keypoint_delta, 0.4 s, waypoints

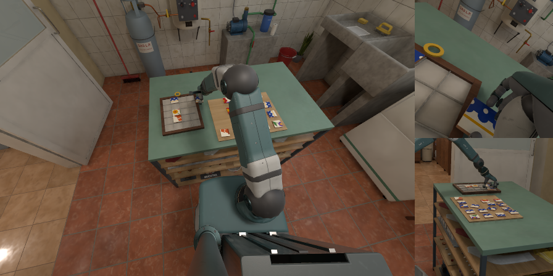R -54 681 695, -17 99 -2, -8 1 100, 28, tips 17 18 108, 16 78 108, 6 44 65. Base. Camera 723, 0 87 50, 100 0 0

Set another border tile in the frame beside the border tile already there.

R408504525503500514498499483t500521492i504477490m500500499 B500500500
